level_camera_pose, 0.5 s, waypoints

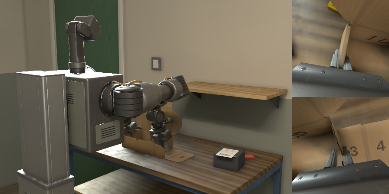R 97 579 1756, 24 93 26, 74 0 -67, 20. L -76 570 1914, 31 88 35, 74 0 -67, 9. Base. Camera 598, 0 17 99, 100 1 0
R524645689524593526574500433020 L481643729531588535574500433009 B500500500

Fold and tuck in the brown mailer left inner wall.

R523645691524594526574500433020 L479643731533587536574500433008
